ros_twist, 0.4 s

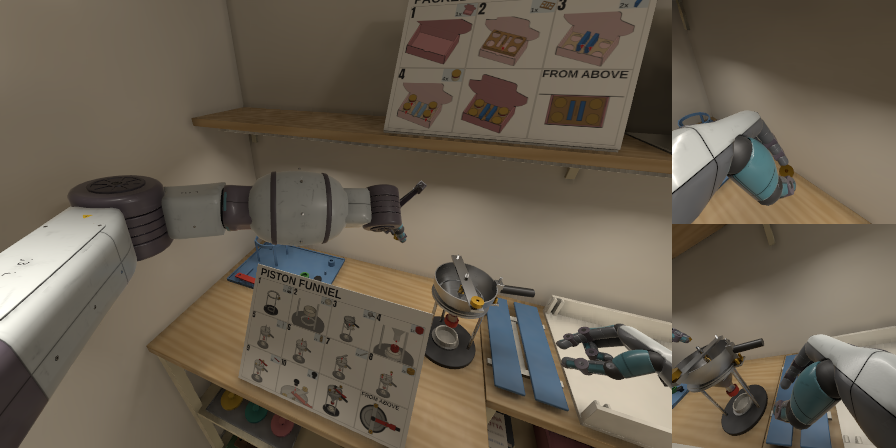R 518 -446 175, 27 71 -65, 93 -36 0, 10, tips 21 37 153, 23 80 154, 8 54 93. L 796 -99 267, 29 -51 -81, -85 -53 4, 9, tips 22 -36 153, 24 -77 156, 9 -55 83. Base. Camera 138 9 696, 85 9 -52, 10 -99 0

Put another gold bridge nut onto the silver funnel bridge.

right_twist: {linear: {x: 0.000, y: 0.000, z: 0.000}, angular: {x: 0.00, y: 0.00, z: 0.00}}
right_gripper: {position: 0.010}
right_thumb: {thumb_x: 0.000, thumb_y: 0.000, thumb_z: 0.000}
right_index: {index_x: 0.000, index_y: 0.000, index_z: 0.000}
right_middle: {middle_x: 0.000, middle_y: 0.000, middle_z: 0.000}
left_twist: {linear: {x: -0.098, y: -0.208, z: 0.028}, angular: {x: 0.02, y: -0.01, z: 0.09}}
left_gripper: {position: 0.000}
left_thumb: {thumb_x: 0.000, thumb_y: 0.000, thumb_z: 0.000}
left_index: {index_x: 0.000, index_y: 0.000, index_z: 0.000}
left_middle: {middle_x: 0.000, middle_y: 0.000, middle_z: 0.000}
cmd_vel: {linear: {x: 0.000, y: 0.000}, angular: {z: 0.000}}
